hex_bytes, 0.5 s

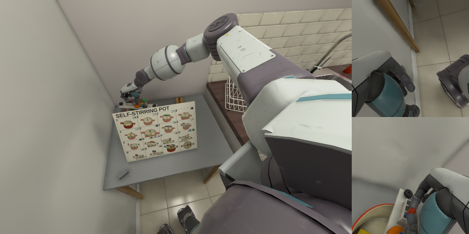R -322 609 638, -12 99 3, -98 -12 16, 0, tips 24 43 133, 27 71 135, 9 56 78. L -200 973 -177, 27 89 -36, 53 -45 -72, 30, tips 21 -33 153, 30 -83 154, 6 -83 155. Base. Head -36 51. Camera 1533, 0 78 63, 100 0 0

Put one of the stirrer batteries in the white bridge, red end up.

8017FA871800800800FFF800800800800800800800800800800800800800800800BFE800800800800800800800800800800800800800800
